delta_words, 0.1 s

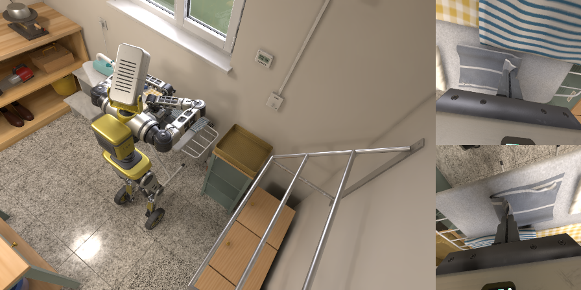R -184 1223 1047, 14 98 16, -81 2 58, 2. L -129 1222 1118, 4 100 1, 81 -3 -58, 2. Base. Camera 2195, 14 80 58, 98 -18 0

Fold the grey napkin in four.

R left 20 down 6 away 14 ccw 1 close 2 L left 21 down 6 away 14 tipaway 0 close 2
